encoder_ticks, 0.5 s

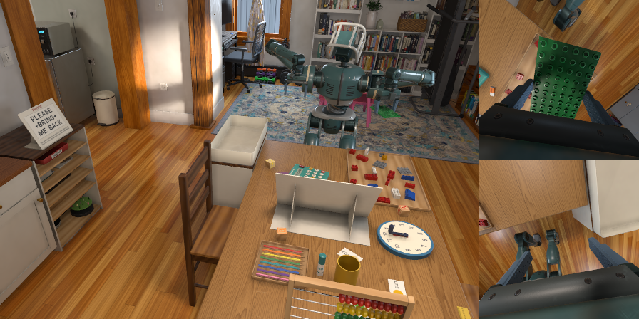R joints -7 129 31 122 -47 85 -136, 320 -266 1054, 0 0 -100, 0 -100 0, 110. L joints 123 53 -100 103 -66 102 -104, 419 251 1045, -1 0 -100, -43 90 1, 95. Torso joints 302. Base. Camera 2424 -56 1768, -84 -22 -49, -26 96 1
1963,3517,2400,3438,1515,3011,497,110,3452,2650,905,3218,1292,3209,868,95,302,0,0,2048

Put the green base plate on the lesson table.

1965,3517,2400,3439,1516,3012,498,110,3454,2652,906,3221,1291,3209,869,84,302,62,12,1903
